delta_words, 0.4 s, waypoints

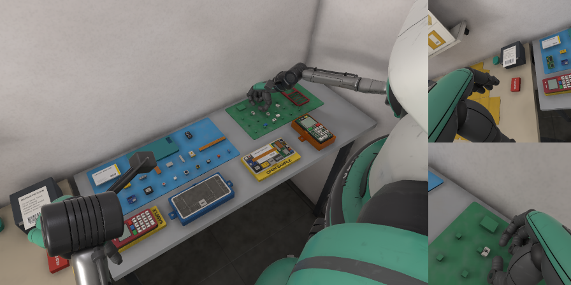R 132 794 859, -17 98 -14, -64 0 77, 7, tips 18 31 106, 18 63 108, 6 44 74, -10 40 66, -21 39 59. L -218 472 211, 0 100 0, 83 0 -56, 96, tips 15 12 123, 21 -106 124, 4 -106 125, -12 -107 122, -28 -104 102. Base. Camera 812, -3 75 66, 100 3 0

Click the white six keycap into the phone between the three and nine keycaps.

R left 12 down 15 near 9 ccw 1 close 1t500501500i500498500m500500499l500500500 L right 0 B500500500
